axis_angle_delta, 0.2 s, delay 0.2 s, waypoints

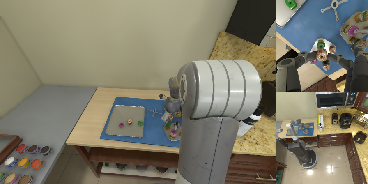R 515 -80 134, 3 -4 -100, 64 -77 5, 30, tips 0 -28 158, 30 100 173, 0 25 160, -30 100 174. Base. Head -2 39. Camera 26 154 753, 78 -3 -63, -4 -100 0

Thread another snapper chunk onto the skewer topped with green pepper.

position: 0.1 0.0 -3.1; rotation: 0.44 0.20 0.88 0.2; gripper: 1.5; thumb: 0.0 0.3 -0.1; index: 0.0 0.1 0.0; middle: 0.0 -0.3 -0.2; ring: 0.0 0.1 0.0
base: 0.1 0.0 0.0
